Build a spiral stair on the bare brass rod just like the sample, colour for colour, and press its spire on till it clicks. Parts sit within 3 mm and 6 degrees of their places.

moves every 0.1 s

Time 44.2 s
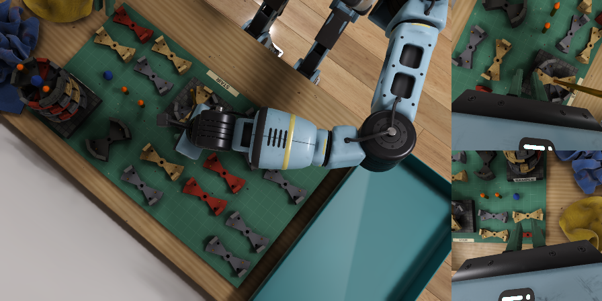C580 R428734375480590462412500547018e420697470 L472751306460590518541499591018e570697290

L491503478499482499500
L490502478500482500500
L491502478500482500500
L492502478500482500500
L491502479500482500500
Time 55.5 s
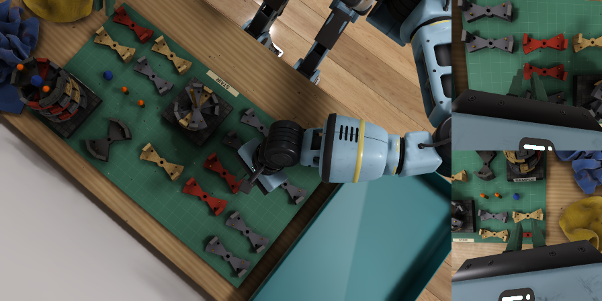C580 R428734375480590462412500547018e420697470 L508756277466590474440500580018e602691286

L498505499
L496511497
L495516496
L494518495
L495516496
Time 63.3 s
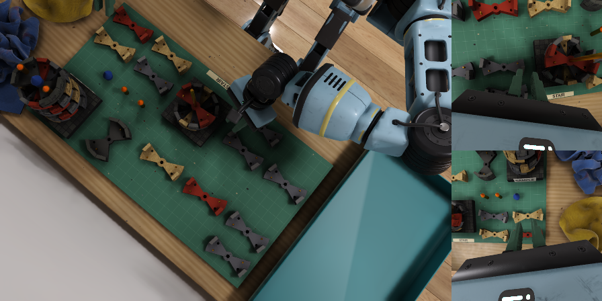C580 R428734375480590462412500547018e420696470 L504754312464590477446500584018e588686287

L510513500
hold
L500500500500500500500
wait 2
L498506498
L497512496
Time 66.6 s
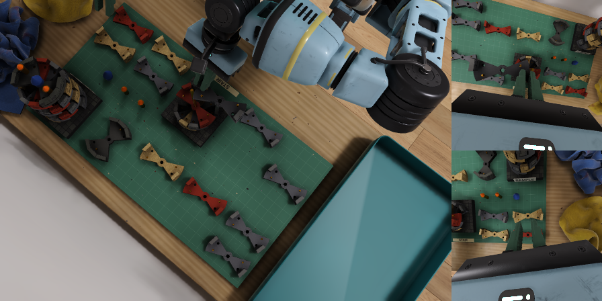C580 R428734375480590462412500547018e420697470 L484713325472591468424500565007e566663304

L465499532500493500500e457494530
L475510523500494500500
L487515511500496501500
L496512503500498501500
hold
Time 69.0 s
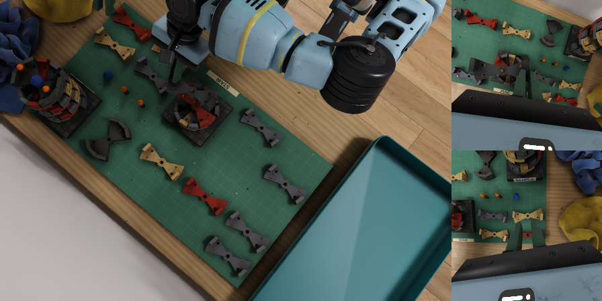C580 R428734375480590462412500547018e420696470 L470726331475590466419500558007e551668311

L500537499
L501536499
L501536499
L500535499e494514498
L500528499e494510500
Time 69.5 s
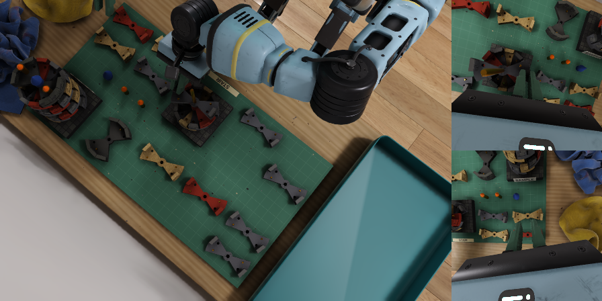C580 R428734375480590462412500547018e420697470 L470744331475591466419500559007e547676309

L501520499
L501514499
L501511499
L500507499
hold
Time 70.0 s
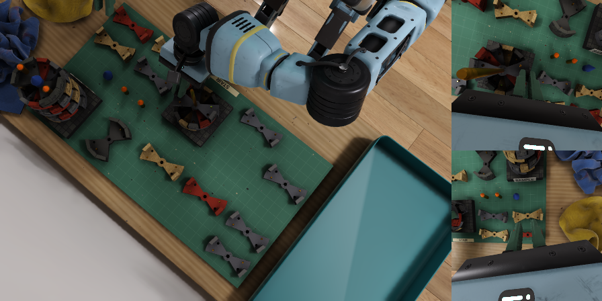C580 R428734375480590462412500547018e420696470 L470750331475590465419500559007e546679308

L501502499
hold
L500500500
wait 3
L500500499500500500511
hold
hold
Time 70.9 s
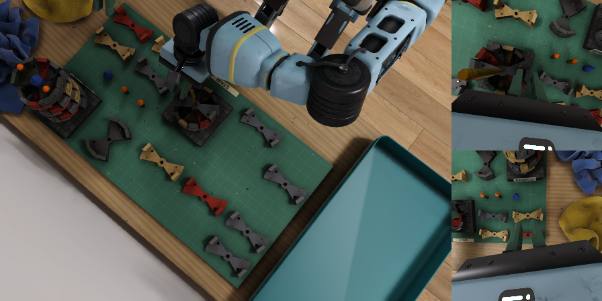C580 R428734375480590462412500547018e420696470 L470750330475590465419500559018e546679308

hold
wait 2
L501493501
L502485504
L504477515500503500500
L505476528500508499500
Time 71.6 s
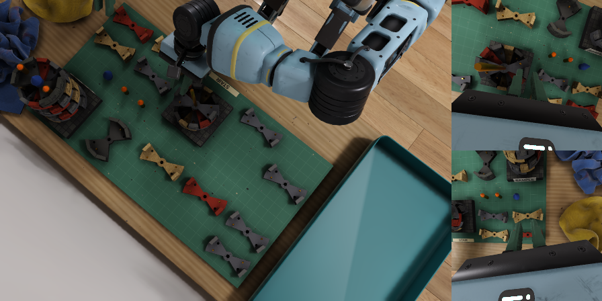C580 R428734375480590462412500547018e420696470 L471744333474590466420500560018e547676309

L505490536500512499500
L504510537500513500500
L503527531501513500500
L502535525501511500500e488514504
L502530517500508500500
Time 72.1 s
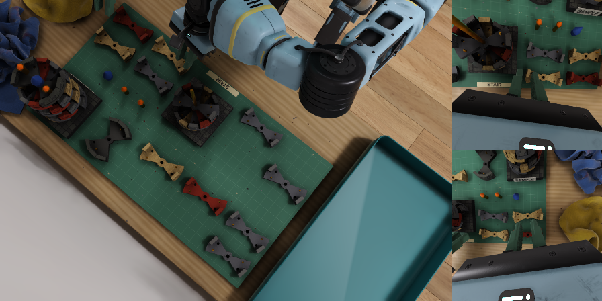C580 R428734375480590462412500547018e420696470 L473750350468591473435500576018e542678312

L502521512500506500500
L501511506
L500504502500501500500
L500500500
hold
hold
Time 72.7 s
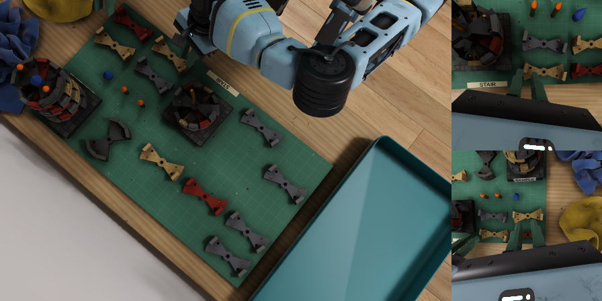C580 R428734375480590462412500547018e420696470 L474756353466591474440500580018e540681313

L498505498
L496511496
L495516495500501500500
L494517495
L495516496
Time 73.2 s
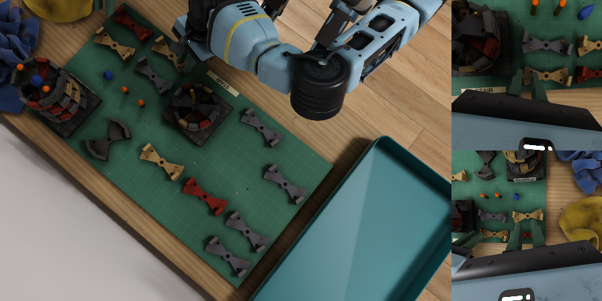C580 R428734375480590462412500547018e420696470 L472762351466591475440500580018e539685312

L496512497
L498507498
hold
hold
L500499500500500500482
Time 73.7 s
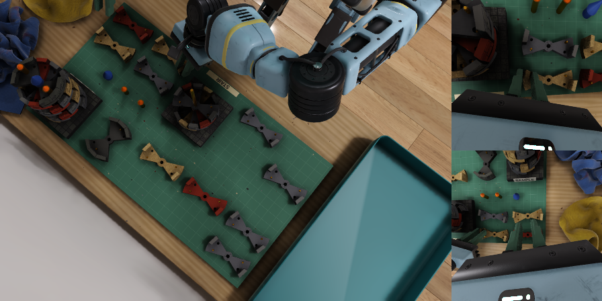C580 R428734375480590462412500547018e420696470 L471765351466591475440500580018e538687312

hold
L500500500
hold
hold
hold
L500491500
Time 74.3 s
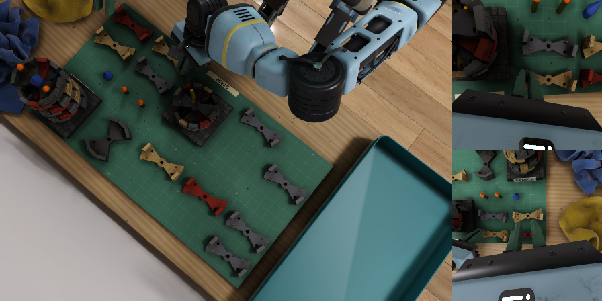C580 R428734375480590462412500547018e420696470 L471765351466591475440500580007e538687312

L501480499500498500500e505486500
L504468496500493500500e508479500
L507461492500488500500e510475501
L509460490500485500500
L511463488500483500500
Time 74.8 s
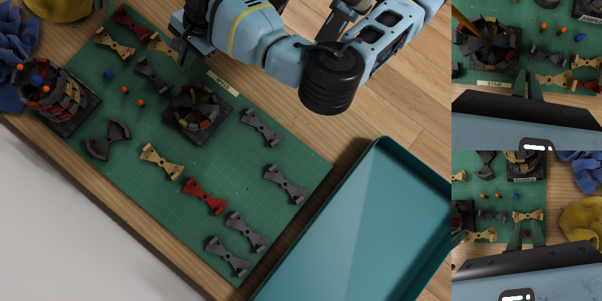C580 R428734375480590462412500547018e420696470 L474746347471590469426500568007e543676313

L513466487500482500500
L515468485500482499500
L517470483500482499500
L518472481500482500500
L520473479500482500500
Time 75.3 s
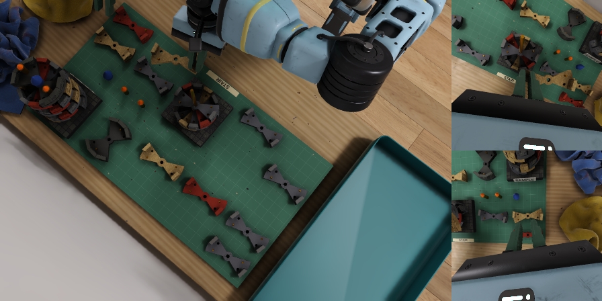C580 R428734375480590462412500547018e420696470 L483730338483591461408500539007e550667312

L521474479500482500500
L521475479500483500500
L520476480500484500500e519486497
L516481484500487500500e515488499
L511487489500491499500
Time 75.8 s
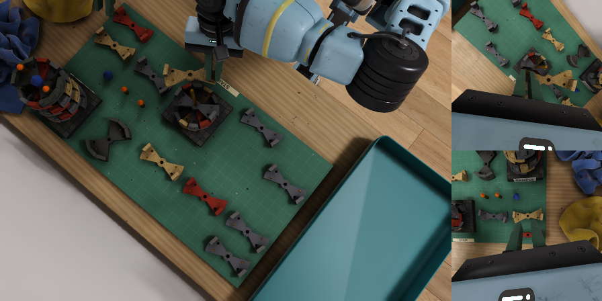C580 R428734375480590462412500547018e420696470 L493718328495591458401500512007e560660309

L506494494500495499500
hold
hold
hold
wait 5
L498501491500500501500
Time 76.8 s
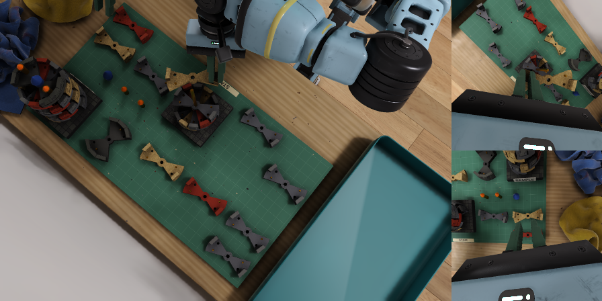C580 R428734375480590462412500547018e420696470 L494717327496591458400500509007e561660309

L497503483500500502500
L498505485
L499507493
L500509498
L500510500
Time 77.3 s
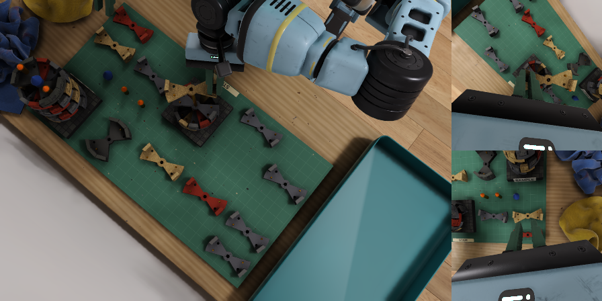C580 R428734375480590462412500547018e420696470 L493721322495591458400499509007e562662307

L500507500
hold
L500500500
hold
L500503500
L500520500
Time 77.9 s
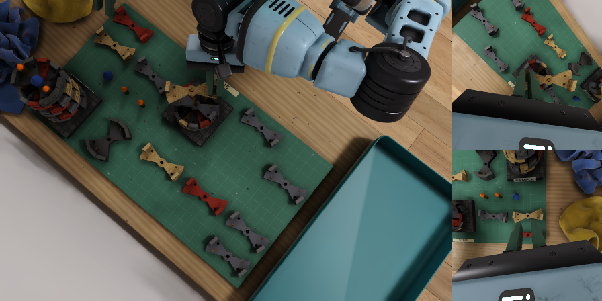C580 R428734375480590462412500547018e420696470 L493723322495590458400499509007e562663306

L500539500
L500548500
L500546500e490519495
L500534500e493513497
L500521500
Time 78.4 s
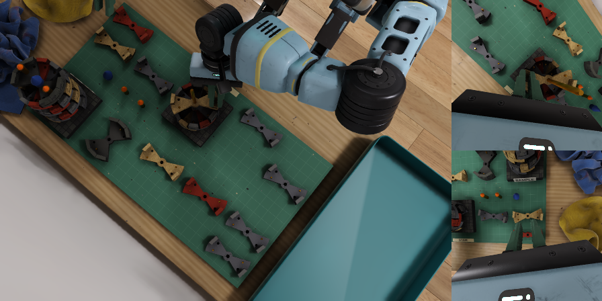C580 R428734375480590462412500547018e420696470 L493745322495590458400499509007e557672303

L500513500
L500510500
L500505500
L500502500
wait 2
L500500500500500500500
hold
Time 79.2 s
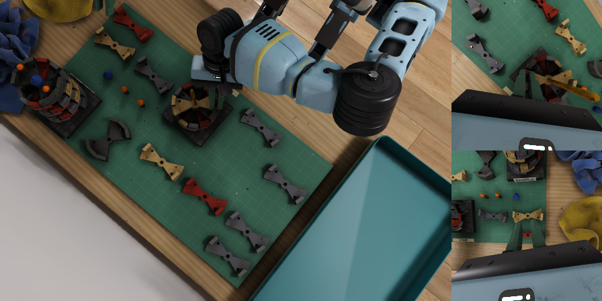C580 R428734375480590462412500547018e420696470 L493748322494590457400498509007e556674303

hold
hold
L500500500500500500511
hold
hold
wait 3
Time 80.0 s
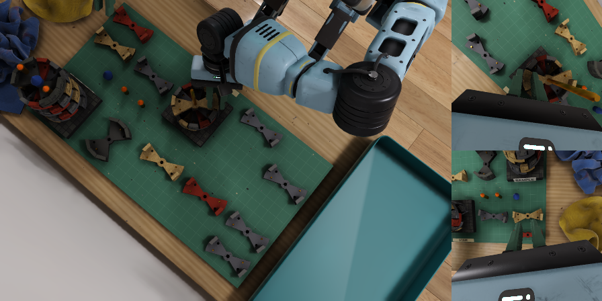C580 R428734375480590462412500547018e420696470 L493748322494590457400498509018e556674303

L500493501
L501486500500501499500
L509485490500505499500
L518489477500509500500
L520494464500513500500
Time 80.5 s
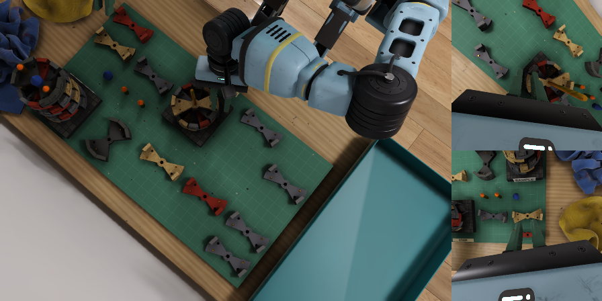C580 R428734375480590462412500547018e420696470 L497742317492590458401499516018e564672300

L515498458500515500500
L502500455500515500500e533508485
L489501455500515500500e520510490
L478502458500515500500e506511494
L472505462499515499500
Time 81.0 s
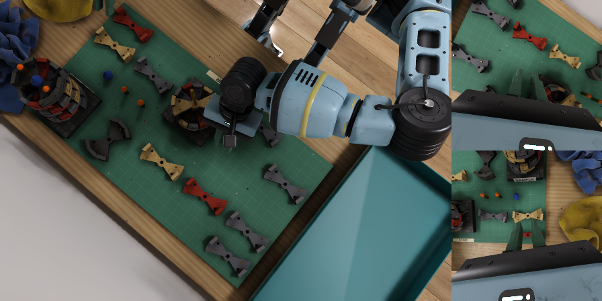C580 R428734375480590462412500547018e420697470 L495742294481591462410499543018e578677292

L466511470499515500500
L461518479499516500500
L459523490499516500500
L461524498500514500500
L469520502500510501500
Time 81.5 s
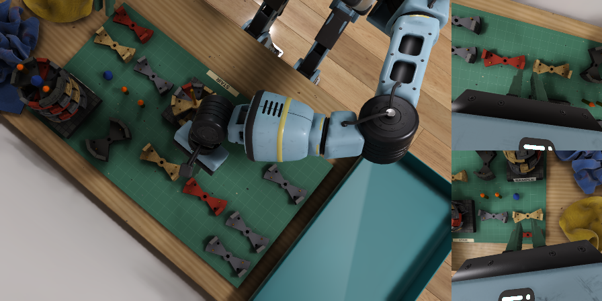C580 R428734375480590462412500547018e420696470 L476752284473591469425500566018e566687293

L479514502499507501500
L489507502
hold
hold
hold
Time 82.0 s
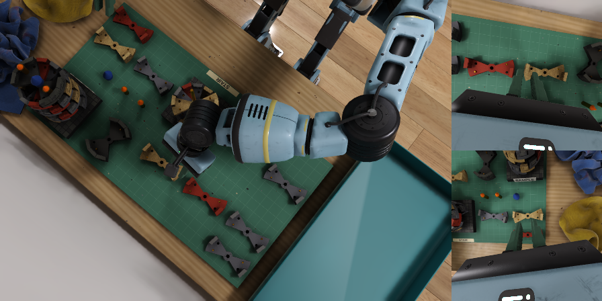C580 R428734375480590462412500547018e420696470 L470756285470591470429500571018e562690294

hold
L498505499
L496511498
L494516497
L494517496
L495516496e493508502
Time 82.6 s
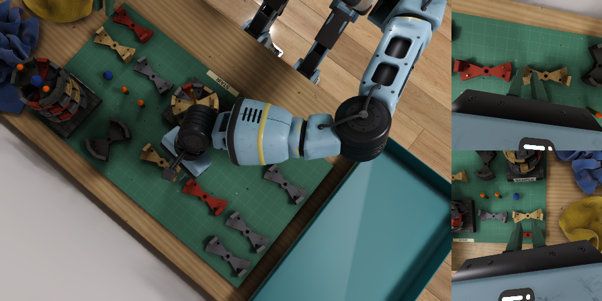C580 R428734375480590462412500547018e420696470 L468762284470591470429500571018e559694295

L497513497e495504502
L498506498
L499501499
hold
L500500500500500500482
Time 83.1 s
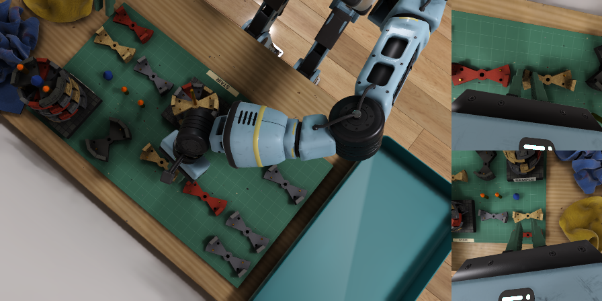C580 R428734375480590462412500547018e420696470 L467765283470591470429500571018e558696295

hold
hold
hold
hold
hold
L500489501
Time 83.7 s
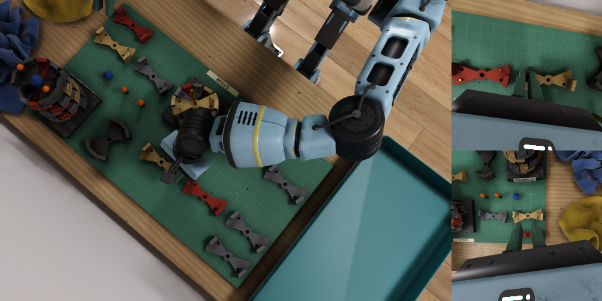C580 R428734375480590462412500547018e420696470 L467765283470591470429500571007e558696295

L499478502500503500500
L497471504500509500500
L496472508500514500500
L495474510500517500500
L495478511500519500500
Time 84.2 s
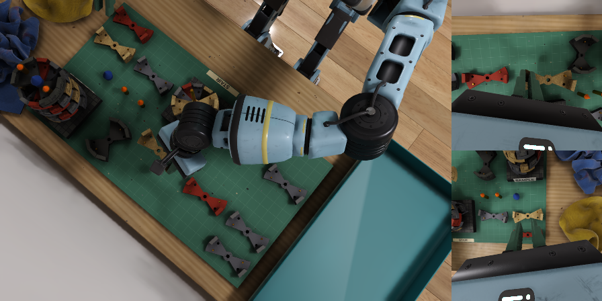C580 R428734375480590462412500547018e420696470 L465750286464591478447500585007e561690295

L495480511500519500500
L494480511500519500500
L494480511500519500500
L495480511500518500500
L496480511500519500500
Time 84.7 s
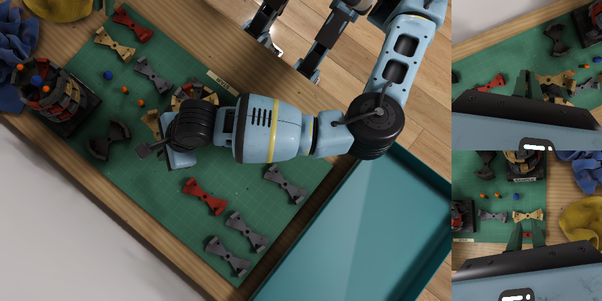C580 R428734375480590462412500547018e420696470 L462740292459591491480500598007e562688295

L496480511500519500500
L495480511500518500500
L495480512500518500500
L495480512500519500500
L496480511500519500500
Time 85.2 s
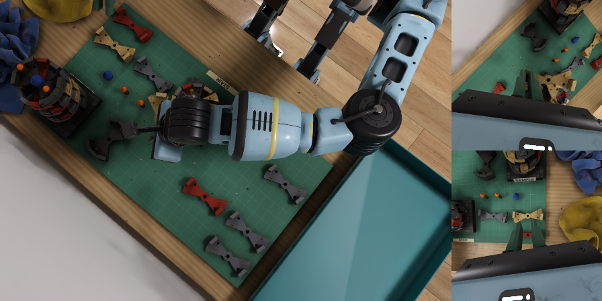C580 R428734375480590462412500547018e420696470 L460729299458591507516500599007e560687296

L496480511500519500500
L496480511500519500500
L497481511500519500500
L498482511500519500500
L500484511500518500500
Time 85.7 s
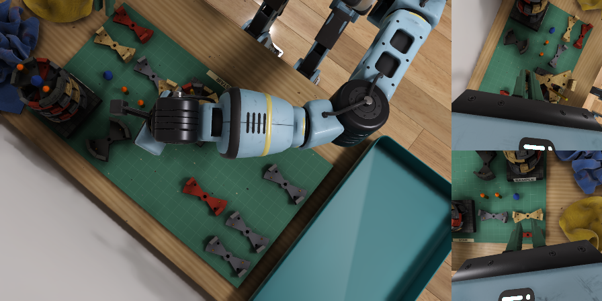C580 R428734375480590462412500547018e420696470 L458718305463591521550500587007e554686300

L502486511500518500500
L505490510500519500500
L509494510500519500500
L513498509500518500500
L516501509500519500500
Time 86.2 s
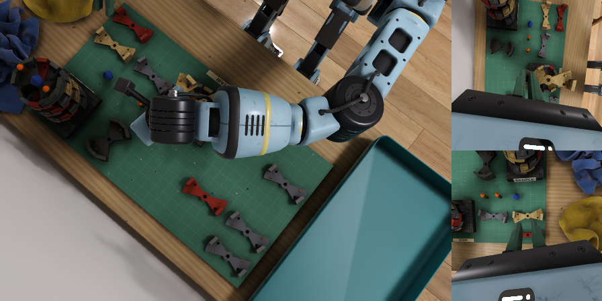C580 R428734375480590462412500547018e420696470 L462714310471590532574500567007e551686302

L518504509500519500500e507501495
L519505508500518500500
L517504507500514500500
L512504504500510499500
L506502502
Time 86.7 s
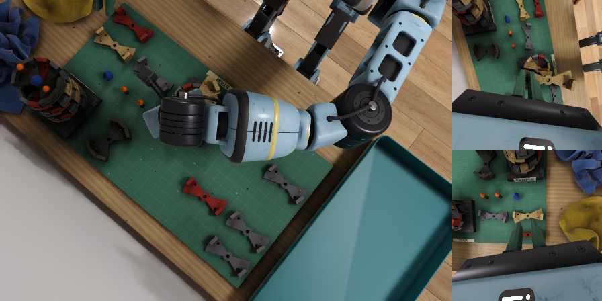C580 R428734375480590462412500547018e420696470 L471716313482590539591500542007e555687299

hold
L500500500500500500500
L500500500
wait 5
L496502510
L493503518501500499500
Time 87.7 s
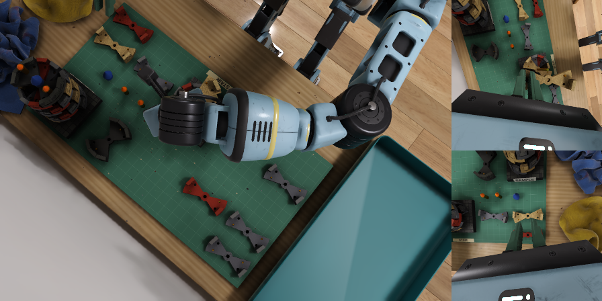C580 R428734375480590462412500547018e420696470 L471717315482590539591500542007e555687299

L494505516
L497506507
L500509502
L500510500
L500507500
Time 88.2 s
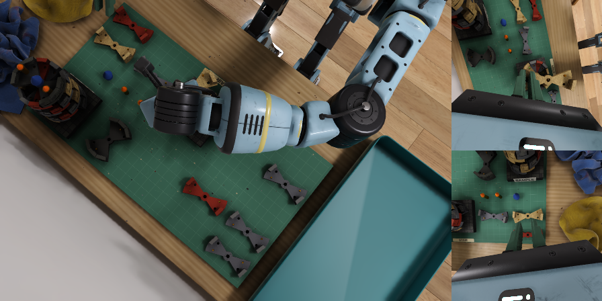C580 R428734375480590462412500547018e420696470 L469721319483590539591499541007e553689299

hold
hold
L500518500
L500536500
L500545500
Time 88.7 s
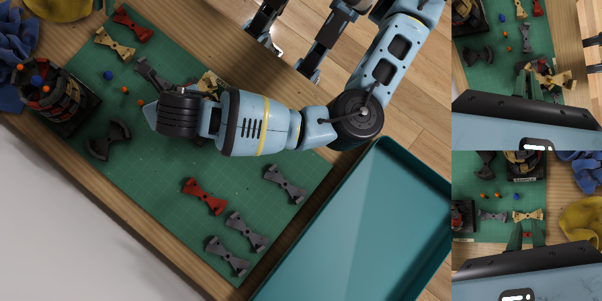C580 R428734375480590462412500547018e420696470 L469729319483590539591499541007e554694298

L500541500
L500531500
L500519500
L500513500
L500510500
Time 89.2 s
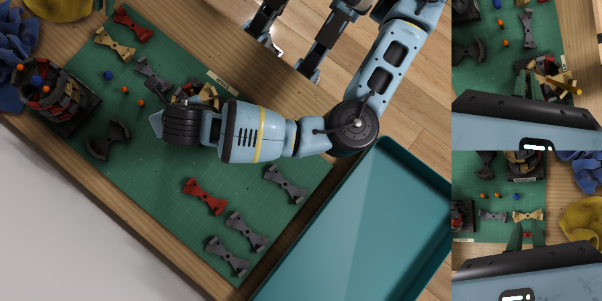C580 R428734375480590462412500547018e420696470 L469744319483590539591499541007e555702296

L500506500
hold
hold
L500500500500500500500
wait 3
L500500500500500500511
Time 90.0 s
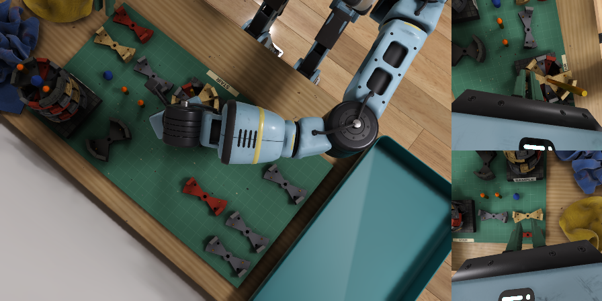C580 R428734375480590462412500547018e420696470 L469745319483590540591499541007e555703296

hold
hold
hold
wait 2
L501491498
L503482495499499500500
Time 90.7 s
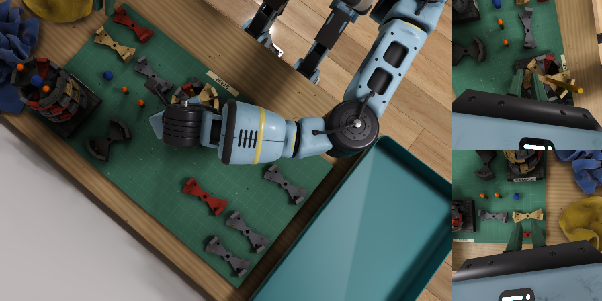C580 R428734375480590462412500547018e420696470 L469742319483590540591499542018e555702296

L507480488499492500500
L511484482500485500500
L512486479501482500500
L513489479501482500500
L513492480500481500500
